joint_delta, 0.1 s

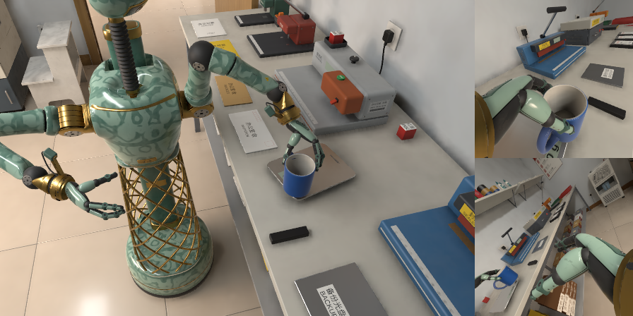R joints 145 65 27 130 65 -14 -52, 374 -66 137, -9 99 -6, 98 8 -18, 81, tips 13 -10 103, 18 89 104, 3 90 105. L joints 156 -4 -63 117 -89 43 133, 380 399 122, 49 -29 -82, -51 -86 0, 68, tips 12 2 105, 18 -80 106, 3 -78 106. Torso joints 514. Camera 994 68 775, -71 18 -68, 25 97 0

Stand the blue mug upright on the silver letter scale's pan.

R501502499501500501499500 L480549412482499549475485t503467498i499526499m501507500
